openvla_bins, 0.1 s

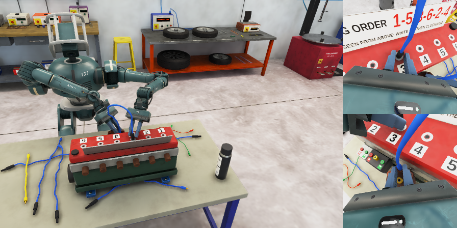R -273 84 1208, 58 81 8, -51 44 -74, 16. L -181 97 1128, -23 95 -21, -96 -19 20, 23. Base. Camera 954, 5 -84 -54

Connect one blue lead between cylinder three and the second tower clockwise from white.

128 128 128 128 128 128 51 128 128 128 128 128 128 57 128 128 128
